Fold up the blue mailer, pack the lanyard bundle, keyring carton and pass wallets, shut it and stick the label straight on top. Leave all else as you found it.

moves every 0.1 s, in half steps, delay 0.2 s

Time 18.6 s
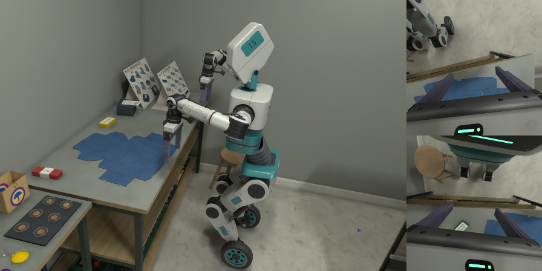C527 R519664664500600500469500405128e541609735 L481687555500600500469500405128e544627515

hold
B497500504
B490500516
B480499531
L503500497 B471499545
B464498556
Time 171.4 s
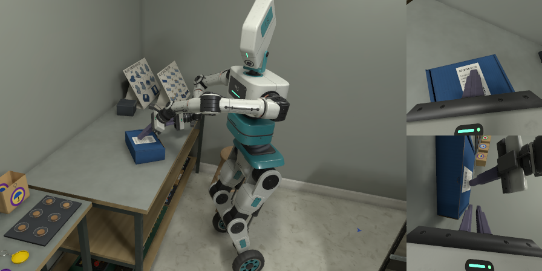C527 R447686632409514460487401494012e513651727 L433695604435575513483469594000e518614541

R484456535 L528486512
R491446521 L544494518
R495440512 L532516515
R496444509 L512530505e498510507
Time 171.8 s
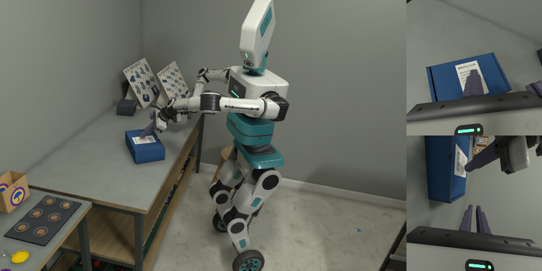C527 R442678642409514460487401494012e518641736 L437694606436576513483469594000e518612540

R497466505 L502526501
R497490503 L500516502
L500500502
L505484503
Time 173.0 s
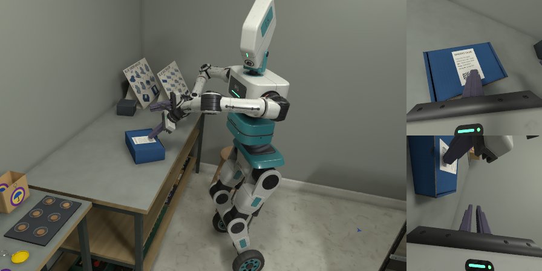C527 R442668643409514460487401494012e521635739 L446696610435575513483469594000e518612540

L500468500
L500484500
hold
hold
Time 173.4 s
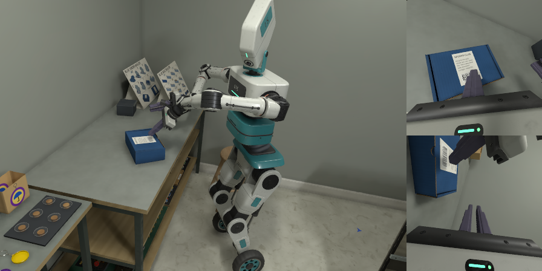C527 R441668643409514460487401494012e521635739 L446691610436576513483469594000e519609539

R500500500500500500540 L509476477500500500540
R500500500500500500540 L518452454500500500540e521458452
R500500498500500500540 L522442445500500500540e528450446
R500502500500500500540 L522444447500500500540e532456445
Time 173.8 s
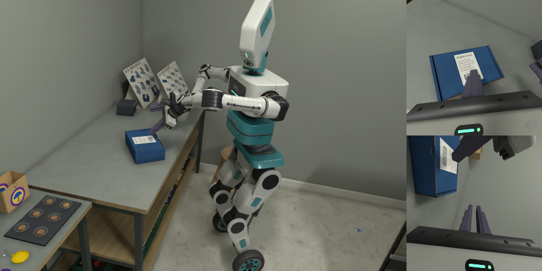C527 R441668644409514460487401494012e521635739 L448687607436576513483469594000e520608537

R500502500500500500540 L523444449500500500540e535458448
R500500500500500500522 L523444449500500500540e537460450
L523446449500500498536e540462453
L520452454
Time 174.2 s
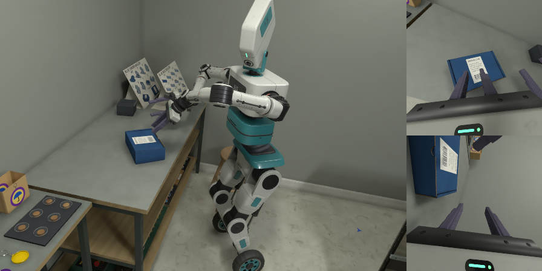C527 R441668643409514460487401494070e521635739 L453675595436576514483469594045e527598525

L512470472
L503488489500498500500
hold
L500500498
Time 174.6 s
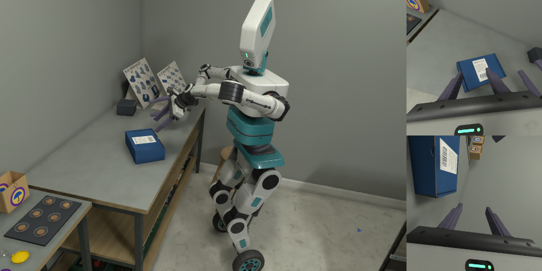C527 R441668643409514460487401494070e521635739 L456666587436576514483469594070e534591516

hold
L500500500
hold
hold
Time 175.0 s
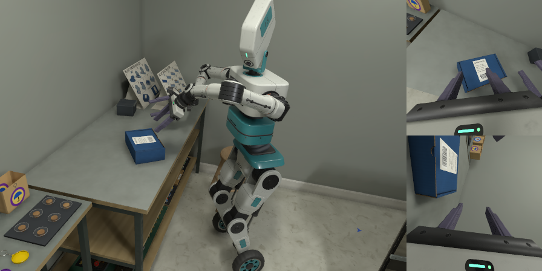C527 R441668643409514460487401494070e521635739 L456666587436576513483469594070e534591516

hold
hold
hold
hold
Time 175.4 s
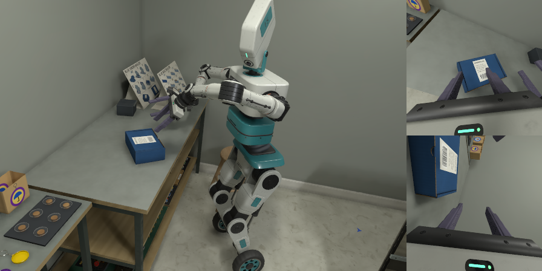C527 R441668643409514460487401494070e521635739 L456666587436576513483469593070e534591516

hold
hold
hold
hold
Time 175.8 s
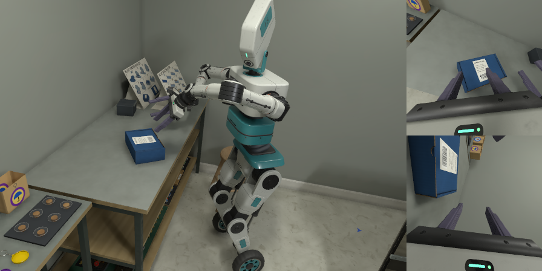C527 R441668643409514460487401494070e521635739 L456666587436576513483469593070e534591516

done
